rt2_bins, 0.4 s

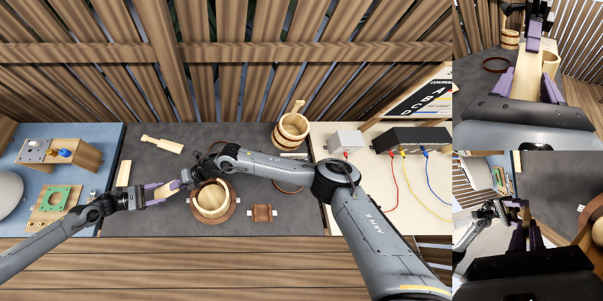R 376 202 1005, -22 77 -60, 15 -58 -80, 13. L 360 262 971, 26 -96 -12, -96 -27 0, 55. Base. Head 0 66. Camera 219 0 1708, 41 0 -91, 0 -100 0

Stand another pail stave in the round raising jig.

0 128 128 128 129 127 128 255 128 128 128 127 129 128 60 128 128 128 128 128
